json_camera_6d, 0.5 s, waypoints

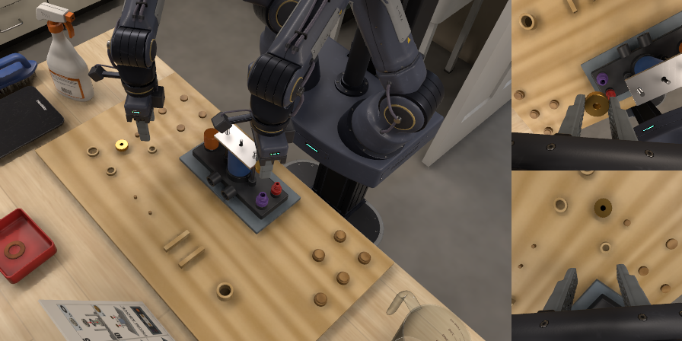R -241 -99 1152, -5 59 81, 5 -81 59, 49. L 15 -11 998, -7 59 81, -18 -80 57, 29. Base. Camera 1014, 6 -59 -81
{"right": {"position": [-0.241, -0.099, 1.152], "rotation": [-0.997, -0.072, -0.014, 0.050, -0.806, 0.589], "gripper": 0.049}, "left": {"position": [0.015, -0.011, 0.998], "rotation": [-0.980, 0.108, -0.164, -0.184, -0.802, 0.568], "gripper": 0.029}, "base": [0.000, 0.000, 0.000]}

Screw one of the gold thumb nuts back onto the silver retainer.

{"right": {"position": [-0.317, -0.093, 1.196], "rotation": [-0.975, 0.135, -0.174, -0.212, -0.797, 0.566], "gripper": 0.049}, "left": {"position": [0.001, -0.076, 1.033], "rotation": [-0.963, 0.179, -0.203, -0.263, -0.789, 0.554], "gripper": 0.000}, "base": [0.000, 0.000, 0.000]}
